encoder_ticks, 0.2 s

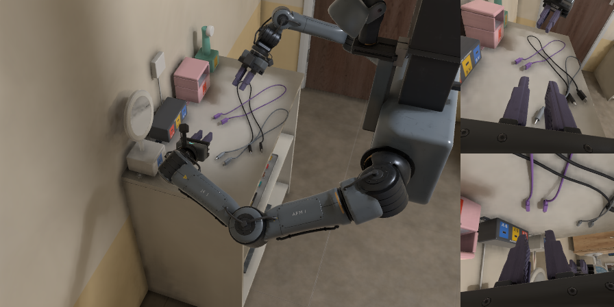R joints 53 56 -40 80 -72 13 34, 597 -312 117, 34 66 -67, -93 36 -11, 23. L joints 63 25 -56 63 -61 33 -145, 610 0 136, -2 -95 -30, -100 1 5, 24. Torso joints 465. Base. Camera 103 1122 1345, 24 -65 -73, -94 -34 -1
2651,2690,1596,2963,1228,2199,2434,23,2764,2330,1407,2762,1355,2420,396,24,465,0,0,2048

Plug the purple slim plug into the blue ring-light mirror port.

2702,2660,1540,2911,1228,2175,2502,23,2777,2289,1378,2701,1374,2454,352,24,466,0,0,2048
